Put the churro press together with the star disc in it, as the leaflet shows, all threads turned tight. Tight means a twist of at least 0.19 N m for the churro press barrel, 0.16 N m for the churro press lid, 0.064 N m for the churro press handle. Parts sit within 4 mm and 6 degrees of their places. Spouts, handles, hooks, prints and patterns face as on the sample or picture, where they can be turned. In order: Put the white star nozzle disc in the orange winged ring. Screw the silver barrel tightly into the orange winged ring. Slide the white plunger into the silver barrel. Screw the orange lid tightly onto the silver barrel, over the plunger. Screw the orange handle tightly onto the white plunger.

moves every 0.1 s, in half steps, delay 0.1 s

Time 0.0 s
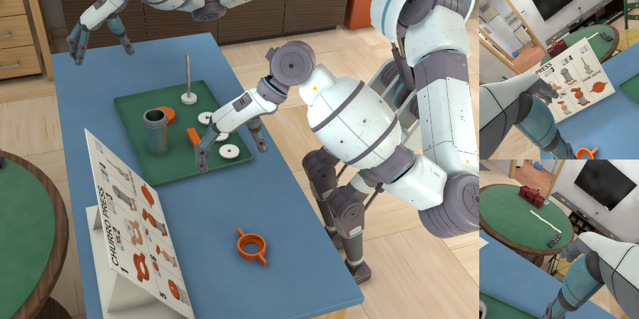C542 R413694571500600499407499463119t521486652i530630654m506630655e478701671 L503694471500600500593500536119t522514652i530370654m506370654e618697437

hold
B500501501
B499504502
B498509504
B497513507
B496517510
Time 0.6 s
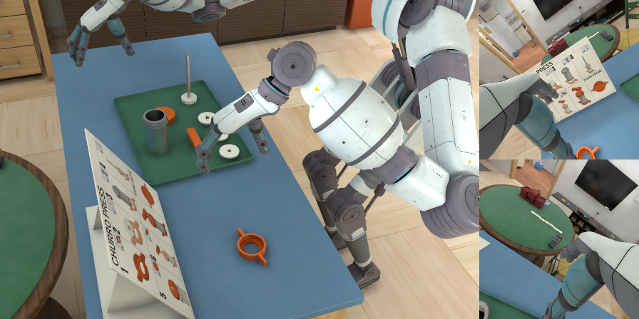C542 R414694569500600499407500463119t521486652i530630654m506630655e478701668 L505694470500600500593500536119t522514652i530370654m506370654e620697436

B495521512
B494525513
B493528515
B493531517
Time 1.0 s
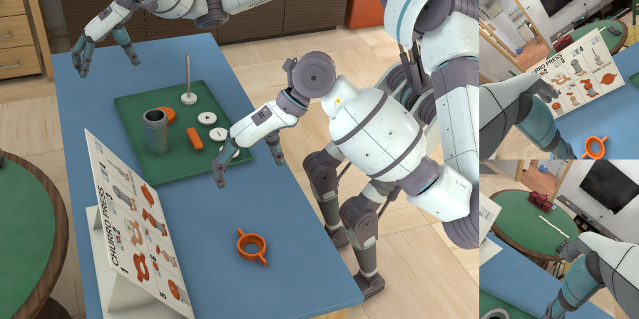C542 R420694555500600499408500460119t521486652i530630654m506630655e481701657 L514694459500600500592500540119t522514652i530370654m506370654e630697429

B492533518
B491535519
B491537520
B491538521
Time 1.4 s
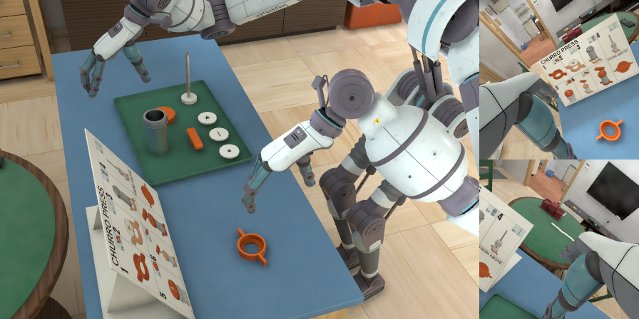C542 R431694533500600499411500455119t521486652i530630654m506630655e487701638 L530694442500600500590500544119t522514652i530370654m506370654e648697419

B491539521
B491539521
B491538521
B491537521
